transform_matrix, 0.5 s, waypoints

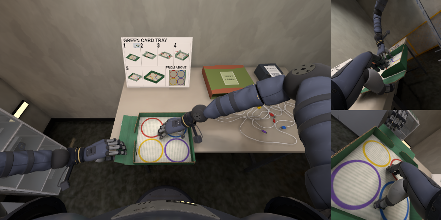R 417 -34 815, 1 1 -100, -1 100 1, 96, tips 16 -8 123, 21 106 124, 4 107 124, -12 107 121, -28 104 103. L 313 205 851, 18 -62 -77, -20 74 -64, 49, tips 16 -13 124, 21 -77 125, 4 -77 125, -12 -78 122, -27 -80 109. Base. Head 0 54. Camera 120 0 1463, 58 0 -81, 0 -100 0
right matrix: -1.000 -0.009 0.015 0.417 -0.009 1.000 0.014 -0.034 -0.015 0.014 -1.000 0.815; gripper: 0.096; thumb: 0.016 -0.008 0.123; index: 0.021 0.106 0.124; middle: 0.004 0.107 0.124; ring: -0.012 0.107 0.121; little: -0.028 0.104 0.103
left matrix: -0.964 -0.201 0.175 0.313 -0.266 0.739 -0.619 0.205 -0.005 -0.643 -0.766 0.851; gripper: 0.049; thumb: 0.016 -0.013 0.124; index: 0.021 -0.077 0.125; middle: 0.004 -0.077 0.125; ring: -0.012 -0.078 0.122; little: -0.027 -0.080 0.109
base: 0.000 0.000 0.000
head: 0.000 0.948

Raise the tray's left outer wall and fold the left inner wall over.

right matrix: -1.000 -0.010 0.002 0.415 -0.010 1.000 -0.007 -0.036 -0.002 -0.007 -1.000 0.804; thumb: 0.018 -0.008 0.124; middle: 0.004 0.112 0.125; little: -0.028 0.105 0.102
left matrix: -0.964 -0.236 0.122 0.361 -0.266 0.855 -0.445 0.155 0.001 -0.462 -0.887 0.893; gripper: 0.034; thumb: 0.014 -0.020 0.125; index: 0.021 -0.078 0.125; little: -0.027 -0.081 0.109
